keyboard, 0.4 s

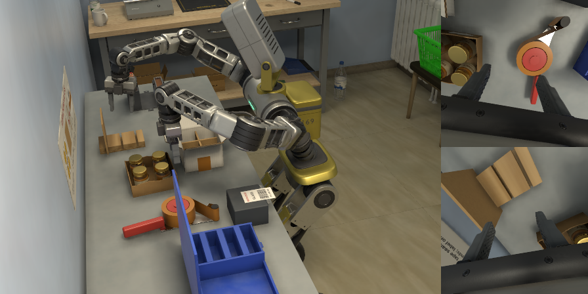R -431 911 1814, -11 99 -2, 99 10 -8, 65. L -196 885 1430, 0 100 0, 21 0 -98, 72. Base. Camera 1096, -3 52 85, 100 6 0

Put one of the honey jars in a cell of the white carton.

R> a56 r3 w22 i1 q15 j2 x1
